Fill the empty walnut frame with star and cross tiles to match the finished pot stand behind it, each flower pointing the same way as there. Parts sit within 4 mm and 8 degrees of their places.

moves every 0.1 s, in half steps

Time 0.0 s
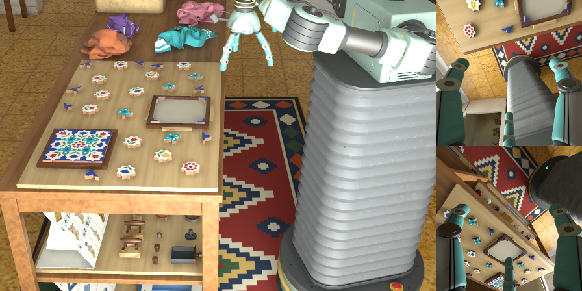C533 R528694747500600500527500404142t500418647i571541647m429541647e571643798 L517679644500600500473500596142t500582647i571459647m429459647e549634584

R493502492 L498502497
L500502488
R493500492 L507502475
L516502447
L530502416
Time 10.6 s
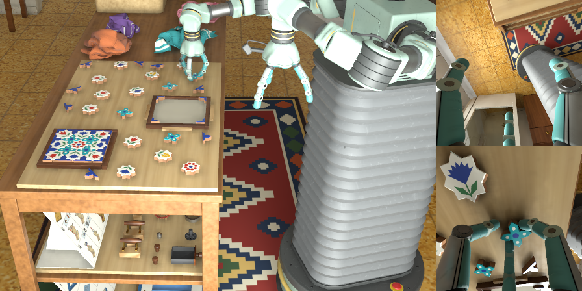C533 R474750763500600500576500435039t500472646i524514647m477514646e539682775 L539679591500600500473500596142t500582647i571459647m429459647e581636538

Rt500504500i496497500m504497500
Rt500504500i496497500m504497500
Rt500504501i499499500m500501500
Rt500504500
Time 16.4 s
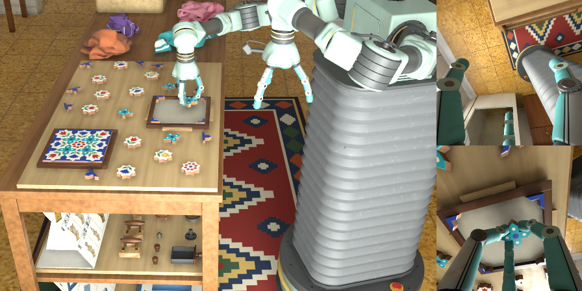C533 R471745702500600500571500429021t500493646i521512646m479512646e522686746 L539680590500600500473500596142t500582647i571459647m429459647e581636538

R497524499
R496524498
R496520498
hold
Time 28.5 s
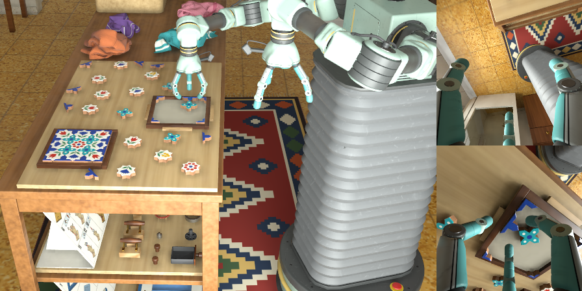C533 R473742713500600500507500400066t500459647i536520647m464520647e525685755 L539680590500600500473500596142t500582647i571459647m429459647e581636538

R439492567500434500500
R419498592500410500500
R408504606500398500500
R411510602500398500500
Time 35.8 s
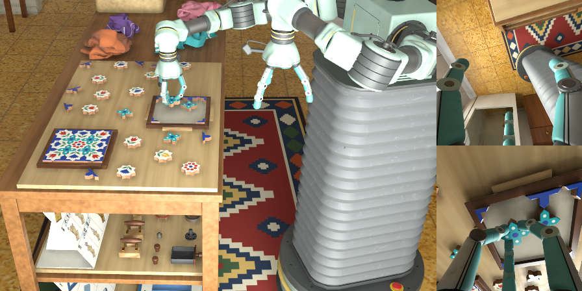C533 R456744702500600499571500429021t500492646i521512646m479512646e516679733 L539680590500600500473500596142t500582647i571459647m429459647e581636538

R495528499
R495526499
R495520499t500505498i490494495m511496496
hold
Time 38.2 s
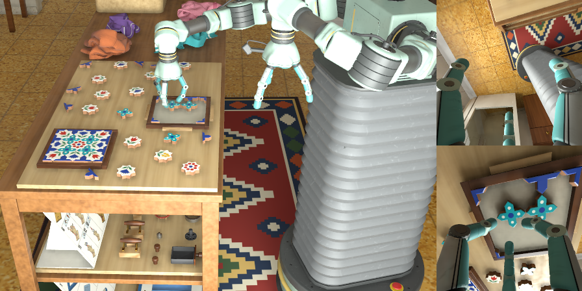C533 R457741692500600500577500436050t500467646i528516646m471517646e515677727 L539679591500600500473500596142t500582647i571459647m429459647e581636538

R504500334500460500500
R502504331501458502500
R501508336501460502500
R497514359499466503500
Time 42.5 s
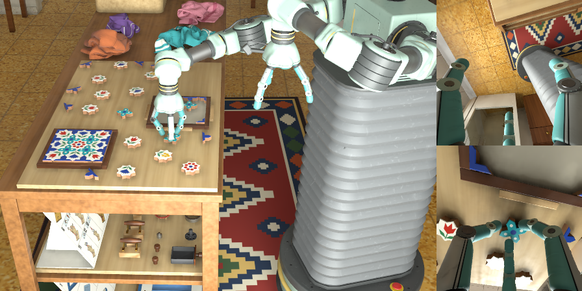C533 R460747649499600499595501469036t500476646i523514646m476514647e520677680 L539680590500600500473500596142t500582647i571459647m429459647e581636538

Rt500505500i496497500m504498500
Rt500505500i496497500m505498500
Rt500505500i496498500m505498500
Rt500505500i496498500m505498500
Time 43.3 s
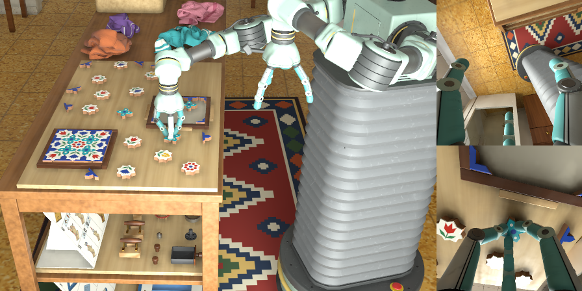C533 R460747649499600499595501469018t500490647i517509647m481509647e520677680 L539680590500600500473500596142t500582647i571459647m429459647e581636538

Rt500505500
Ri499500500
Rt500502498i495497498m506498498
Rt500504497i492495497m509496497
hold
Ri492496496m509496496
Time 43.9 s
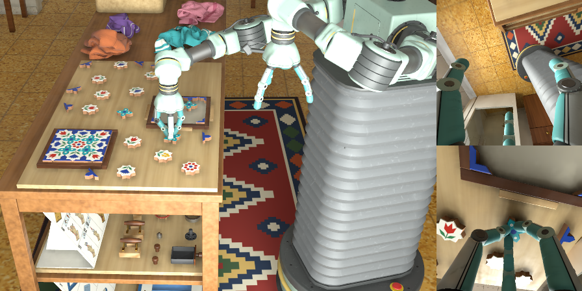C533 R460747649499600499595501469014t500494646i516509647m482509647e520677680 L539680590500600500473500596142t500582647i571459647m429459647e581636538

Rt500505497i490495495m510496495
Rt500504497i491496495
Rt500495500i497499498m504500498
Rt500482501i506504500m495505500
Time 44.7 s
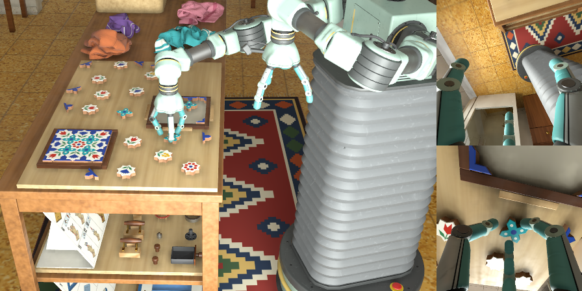C533 R460747649499600499595501469047t500469647i527516647m472516647e520677680 L539680590500600500473500596142t500582647i571459647m429459647e581636538

hold
Rm501500500
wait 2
R483506494
L497510502
R479504491e507498475 L497520502e507516496
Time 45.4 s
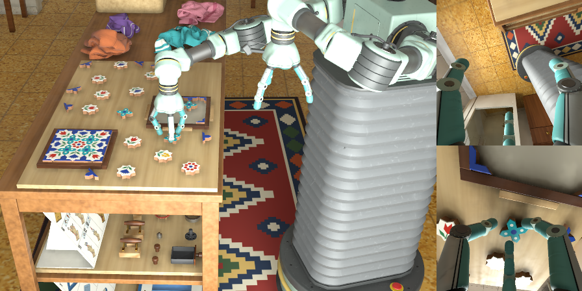C533 R460747649499600499595501469048t500468647i528516646m472516647e520677680 L539680590500600500473500596142t500582647i571459647m429459647e581636538

R477506492e506502471 L497528502e507526496
Re505506476 L496532500e507530496
R480508493502500499500e501506490 L496524500e507522496
Re502502492 L497514502
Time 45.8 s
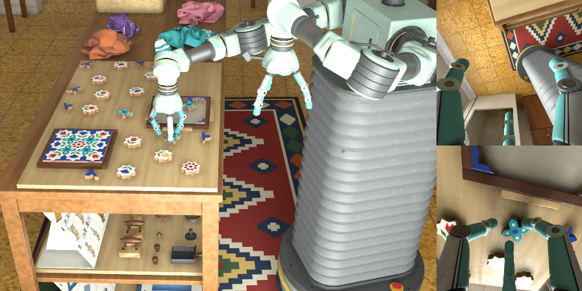C533 R460747649499600499595501469048t500468647i528516646m472516647e521678677 L539684590500600500473500596142t500582647i571459647m429459647e581641538

R483508494
hold
hold
hold
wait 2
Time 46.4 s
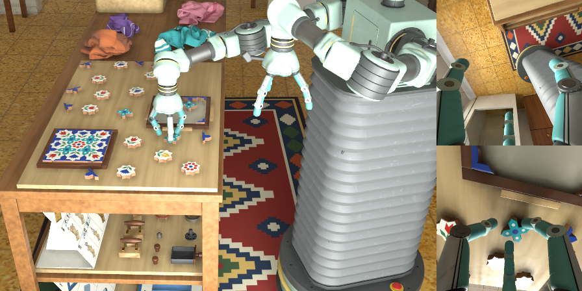C533 R460748649499600500595501469048t500468647i528516646m472516647e521679677 L539685590500600500473500596142t500582647i571459647m429459647e581641538

R481504495e494494510
R478502494498500501500e488496523
R475500493499500503500e488494535
R474500492498500504500e486494540
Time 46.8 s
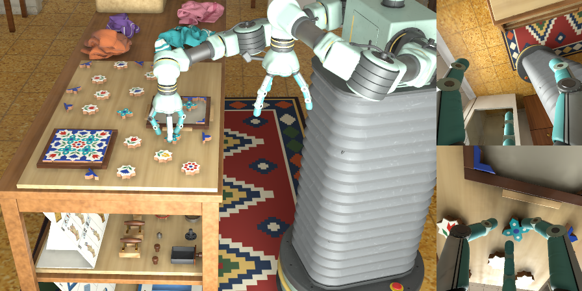C533 R459747649498600499595502469048t500468647i528516646m472516647e520679679 L539685590500600500473500596142t500582647i571459647m429459647e581641538

R503498429492482502500e496492500
R475502493498500504500
R479504503
R471506542i499499500
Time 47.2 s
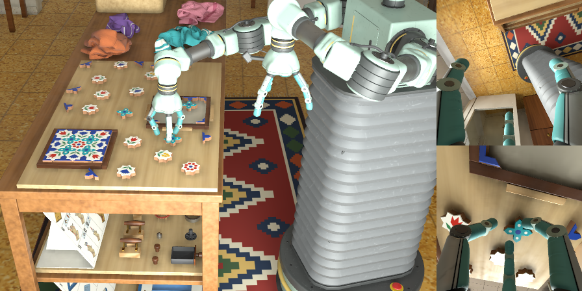C533 R458746648495600498595504469048t500468647i528517646m472516647e519678680 L539685590500600500473500596142t500582647i571459647m429459647e581641538

R490508515
R497508506
R497506502501500497500
R495506499
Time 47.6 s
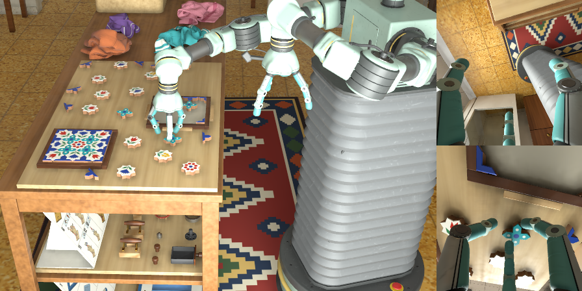C533 R459747649495600498595504469047t500468647i527516646m472516647e517679687 L539685590500600500473500596142t500582647i571459647m429459647e581641538

hold
hold
hold
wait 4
R492504498
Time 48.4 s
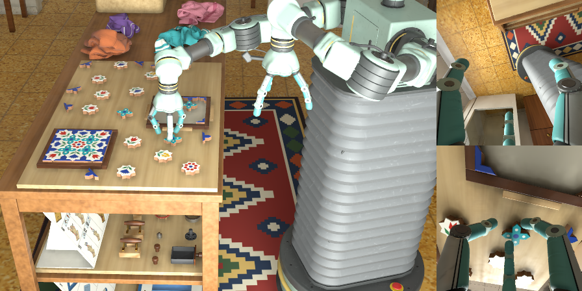C533 R459747649496600498595503469047t500468647i527516646m472516647e517679687 L539685590500600500473500596142t500582647i571459647m429459647e581641538

hold
R490504499
hold
hold
hold
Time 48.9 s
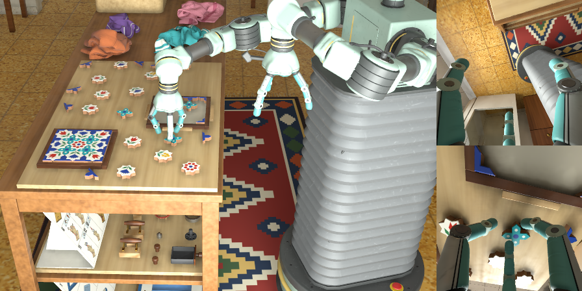C533 R459747650496600499595503469047t500468647i527516646m472516647e517679688 L539685590500600500473500596142t500582647i571459647m429459647e581641538

R491490496t500494500i506503500m495503500
R491474496500502500500
R490468494500508500500
R492476493499518498500
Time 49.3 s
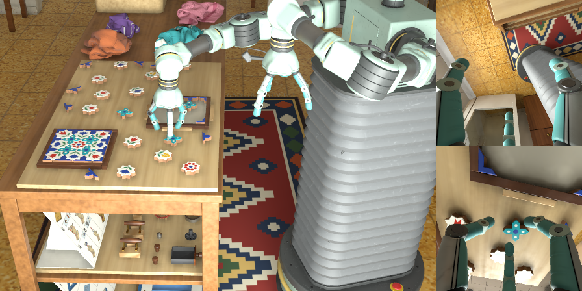C533 R459743649496600499595503468058t500463647i532518646m468519647e516676689 L539685590500600500473500596142t500582647i571459647m429459647e581641538

R494494490500532496500
R497510486500544496500
R497522486500538496500
R494526490499526498500
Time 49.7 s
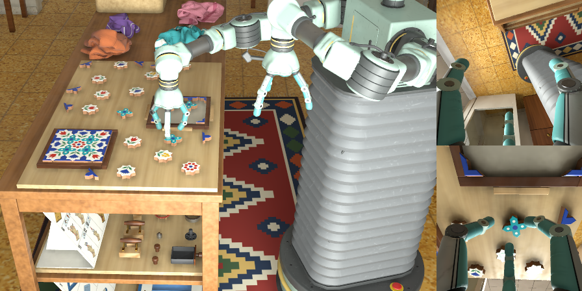C533 R461743647498600499586501448059t500462647i533519646m468519647e517676686 L539685590500600500473500596142t500582647i571459647m429459647e581641538

R490522494
hold
R489508497500502500500
hold
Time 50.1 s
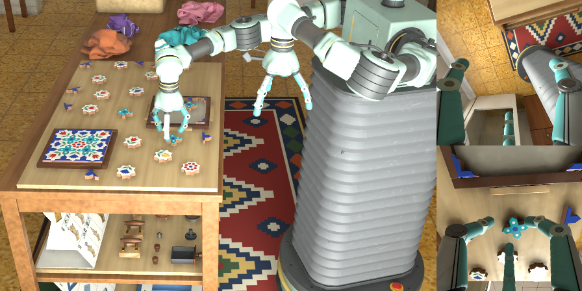C533 R461745647498600499584501445059t500462647i533519646m468519647e517678686 L539685590500600500473500596142t500582647i571459647m429459647e581641538

hold
hold
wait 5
R486520496t500505500i496498500m505497500
R486534496
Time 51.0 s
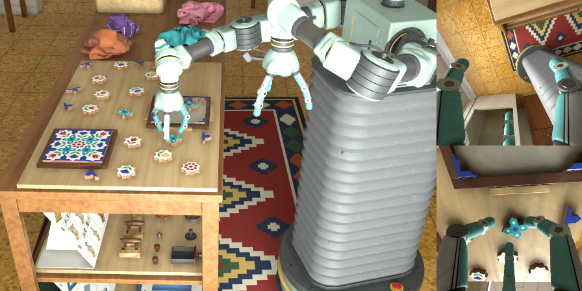C533 R461745647498600499583501445055t500465647i531518646m470518647e517678686 L539685590500600500473500596142t500582647i571459647m429459647e581641538

R488540495t500505500i496498500m505497500
R488532495t500505500i496498500m505497500
Rt500505500i496498500m505497500
Rt500505500i496498500m505497500
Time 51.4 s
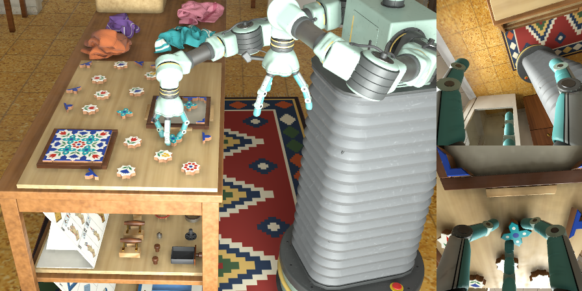C533 R461750647498600499584501445042t500471647i527515646m476514647e519680683 L539685590500600500473500596142t500582647i571459647m429459647e581641538

Rt500505500i496498500m505497500
Rt500505500i496498500m505497500
Rt500505500i496498501m505497500
Rt500505500i496498501m503499500
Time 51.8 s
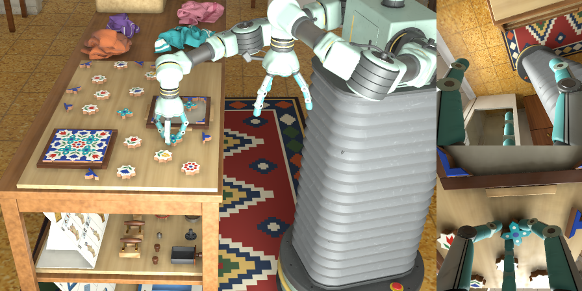C533 R461750647498600499584501445032t500478647i523513647m480511647e519680683 L539685590500600500473500596142t500582647i571459647m429459647e581641538

Rt500505500i500500499m501500499
Rt500505500i500500499
Rt500505500
Rt500505500
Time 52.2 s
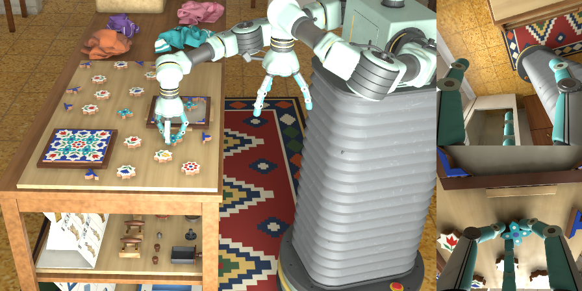C533 R461750647498600499584501445029t500483647i524513647m480512647e519680683 L539685590500600500473500596142t500582647i571459647m429459647e581641538

Rt500505500
Rt500505500
Rt500505500
Rt500506500
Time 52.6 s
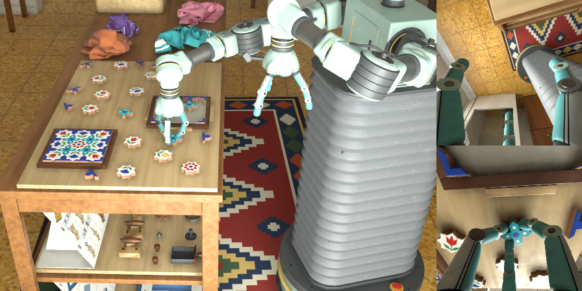C533 R461750647498600499584501445025t500490647i524513647m480512647e519680683 L539685590500600500473500596142t500582647i571459647m429459647e581641538

Rt500502498i496498498m504497498
Rt500504497i491495497m509494497
Rt500506496i489494496m511493495
Ri490496497
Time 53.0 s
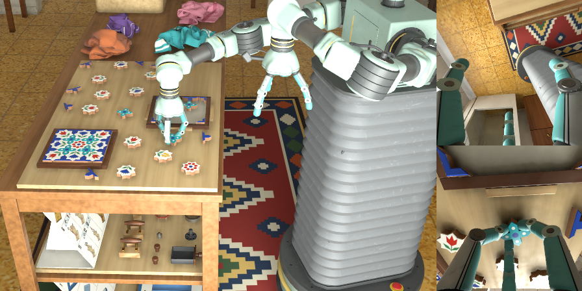C533 R461750647498600499584501445022t500491646i522511646m480511646e519680683 L539685590500600500473500596142t500582647i571459647m429459647e581641538

Ri491497497
hold
hold
R486484496
R487466498501500497500
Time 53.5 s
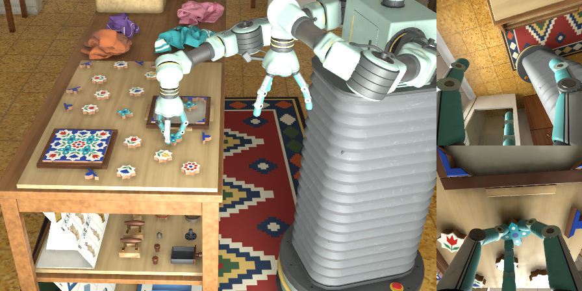C533 R461748647498600499584501445021t500491646i522512646m480511646e519680683 L539685590500600500473500596142t500582647i571459647m429459647e581641538

R492454509
R498458529501504497500
R512468565501510497500
R522474598499514498500
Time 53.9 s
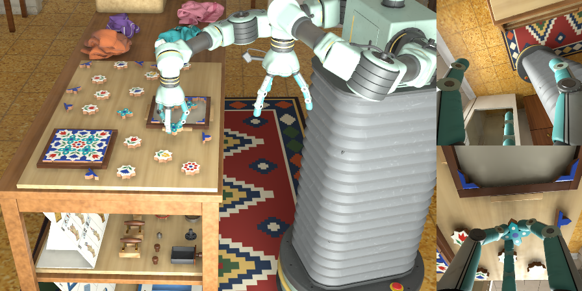C533 R462741653499600500582501443021t500491646i522512646m480511646e515676693 L539685590500600500473500596142t500582647i571459647m429459647e581641538

R530484628499518498500
R538494647499522498500i491498497m511495495
R539506644499522498500
R534516628499520498500
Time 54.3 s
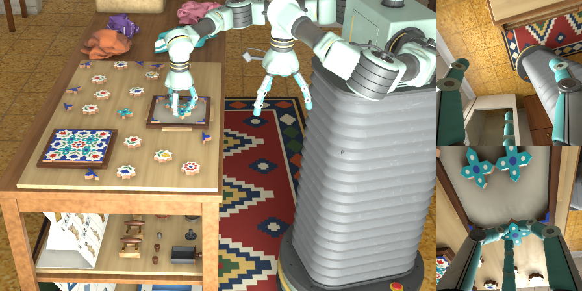C533 R467739673498600499576501434021t500491646i521512646m480511646e513674724 L539685590500600500473500596142t500582647i571459647m429459647e581641538

R525524596499514498500
R515528563
R507524533502504499500
L496504498
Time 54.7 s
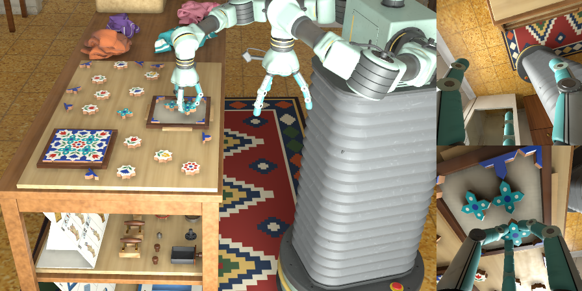C533 R471743687498600499571501430021t500491646i521512646m480511646e516676738 L539685591500600500473500596142t500582647i571459647m429459647e581641538

R498508504502502499500
hold
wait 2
R496504498
Rt499504497i491498497m512496495
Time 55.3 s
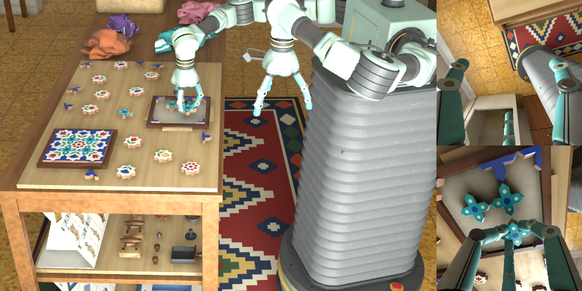C533 R471744687499600500571501429021t500491646i521512646m480511646e516677738 L539685590500600500473500596142t500582647i571459647m429459647e581641538

hold
hold
hold
R497508499500498500500
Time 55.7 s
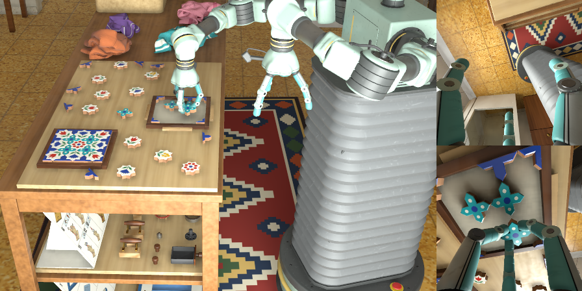C533 R471744687499600500571501429021t500491645i521512646m480511646e516677738 L539685590500600500473500596142t500582647i571459647m429459647e581641538

R496514498
R496524498
R496528498500498500500t499504499
R496526500
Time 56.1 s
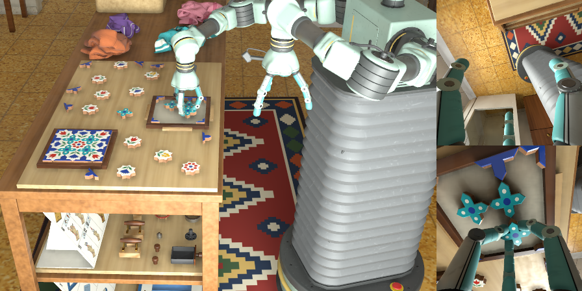C533 R471747687499600500571501430021t500491646i521512646m480511646e516678737 L539685590500600500473500596142t500582647i571459647m429459647e581641538

R496520500
hold
hold
hold
hold
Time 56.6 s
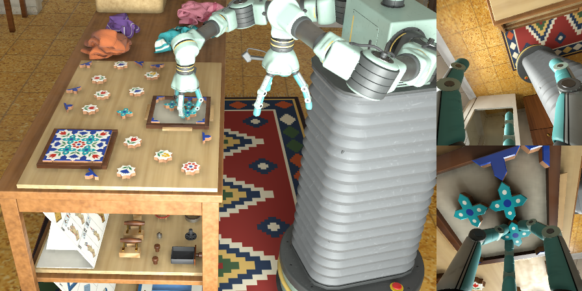C533 R471748687498600500572501430021t500491646i521512646m480511646e516679737 L539685590500600500473500596142t500582647i571459647m429459647e581641538

hold
Rt500502499i496499499m506498498
Rt500501500i499500500m501500500
Rt500498500i501501500m499501500
Rt500497500i502501500m498501500
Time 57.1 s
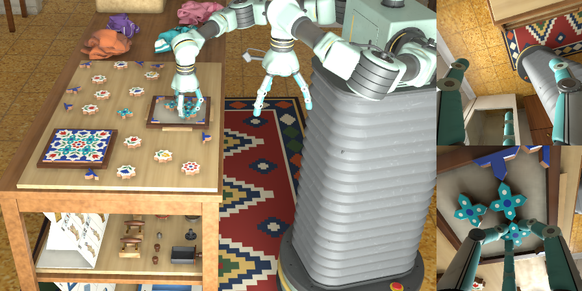C533 R471748687498600500572501430025t500490646i523513646m479512647e516679737 L539685590500600500473500596142t500582647i571459647m429459647e581641538

Rt500496500i503502500m497502500
Rt500488500i507504500m493504500
Rt500480500i512507500m489507500
Rt500483500i508505500m493504500
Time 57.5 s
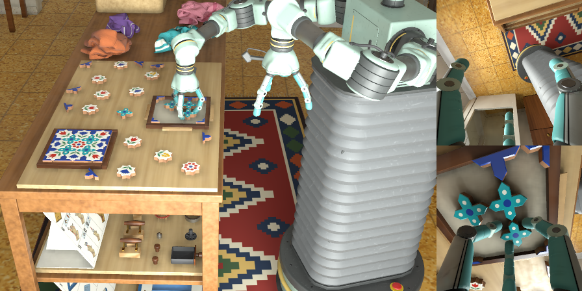C533 R471748687498600500572501430049t500473646i532518646m470517647e516679737 L539685590500600500473500596142t500582647i571459647m429459647e581641538

Ri503502500m498501500
Ri498499500m502499500
R496494498i495497500
R496474498
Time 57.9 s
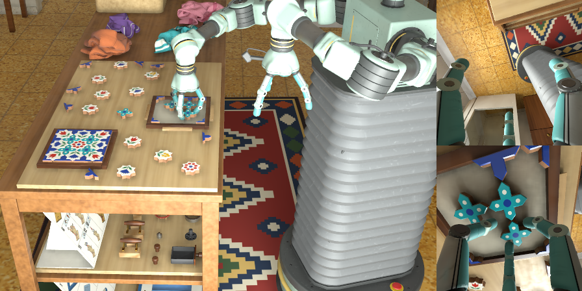C533 R471748687498600500572501430051t500467646i530517646m471517647e516679737 L539685590500600500473500596142t500582647i571459647m429459647e581641538

R496456498500502500500
R496446498500506500500
R493438492499522498500
R487424482499546498500
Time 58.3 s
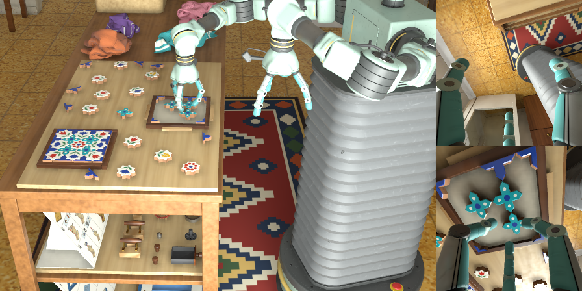C533 R471738686498600500567501426050t500467646i528516646m471517647e516675738 L539685590500600500473500596142t500582647i571459647m429459647e581641538

R479418468499576498500
R473422458499600498500
R471436450499618498500
R469452446499628498500
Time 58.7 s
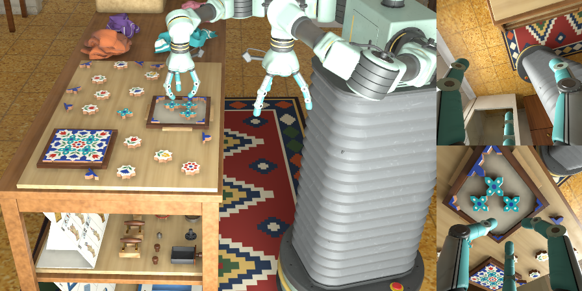C533 R467726680499600499518500402050t500467646i528516646m471517647e514669731 L539685590500600500473500596142t500582647i571459647m429459647e581641538

R469468446499632498500
R469482446499630498500
R470492452499620498500
R473498458499602498500
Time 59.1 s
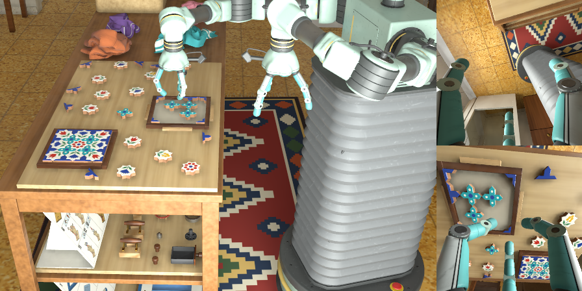C533 R463722671500600500449500414050t500467646i528516646m471517647e512668720 L539685590500600500473500596142t500582647i571459647m429459647e581641538

R477502467499580498500
R482504476500558500500
R487504485500536500500
hold
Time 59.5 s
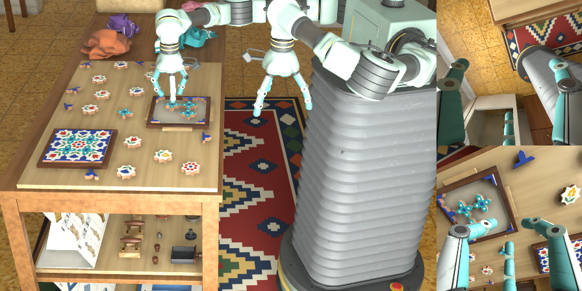C533 R461722668500600500424500435050t500467646i528516646m471517647e512669712 L539685590500600500473500596142t500582647i571459647m429459647e581641538

hold
hold
hold
R495508499500500500500 L496506500
R495520499e501518522 L496520500e507514496
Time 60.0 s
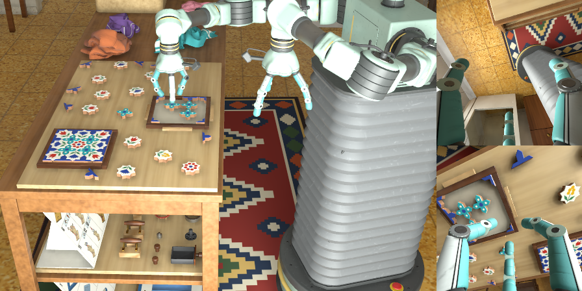C533 R461722667500600500423500436050t500467646i528516646m471517647e512669712 L539685590500600500473500596142t500582647i571459647m429459647e581641538

R495540499e500536521 L497538499e507532496
R496558500e501552522 L497558499e507550496
R493568500e500560521 L497566499e506558494
R493564500e500556521 L496564500e506556494
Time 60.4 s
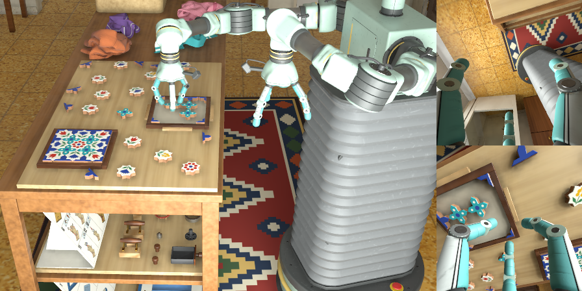C533 R461731668500600500423500436050t500467646i528516646m471517647e512676712 L539694590500600500473500596142t500582647i571459647m429459647e581649538

R495558499e500552521 L498558501e507552496
R495548499e500544521 L498546501e508544498
Re500532521 L498530501e508530498
R495516499
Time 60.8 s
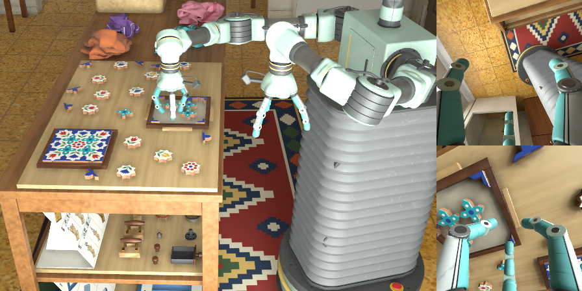C533 R461738668500600500423500436050t500467646i528516646m471517647e512685712 L539701590500600500473500596142t500582647i571459647m429459647e581657538

L496504500
hold
hold
hold
hold
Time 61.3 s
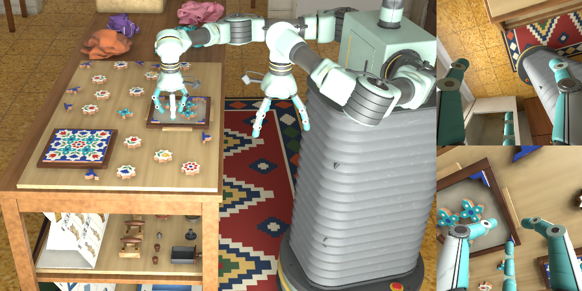C533 R461738667500600500423500436050t500467646i528516646m471517647e512685712 L539701590500600500473500596142t500582647i571459647m429459647e581657538

B501500501
B507502503
B516506506
B527510511
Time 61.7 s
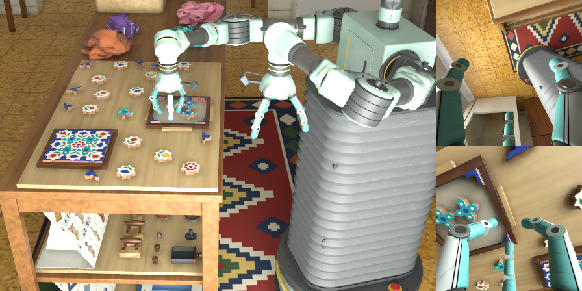C533 R458737663500600500424499435050t500467646i528516646m471517647e510685710 L537701587500600500472500596142t500582647i571459647m429459647e579657536

B537513516
B546515519
B550517519
B552519520
